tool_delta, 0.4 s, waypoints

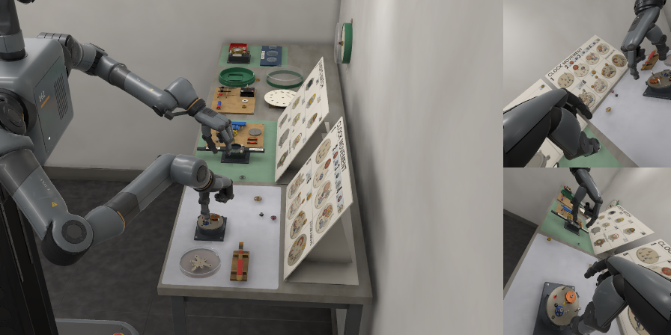R -93 1006 1340, 7 100 4, 53 -7 85, 49, tips 17 3 122, 28 94 125, 6 44 75, -13 41 67. L -86 968 1582, 25 96 -13, -85 28 44, 22, tips 16 -20 124, 26 -72 125, 6 -44 75, -13 -41 66. Base. Camera 1092, 0 55 84, 100 -1 0

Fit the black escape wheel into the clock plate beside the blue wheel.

R473550516489493529475t500518486i498481484m500500500r500500500 L463554491510500500501t500501500i500501500m500500500r500500499 B500500500
